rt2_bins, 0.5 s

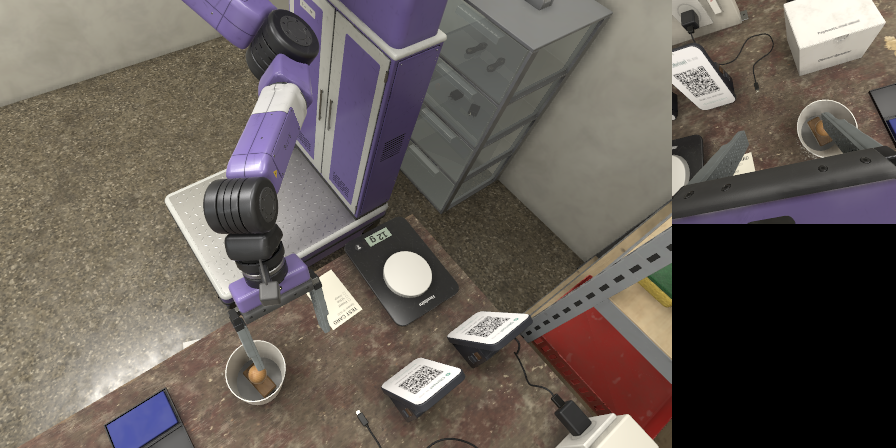R 352 674 140, 3 50 -86, 100 -6 0, 110. Camera 446 834 823, -35 -38 -85, -82 57 8

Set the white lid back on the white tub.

0 37 124 120 129 128 162 0
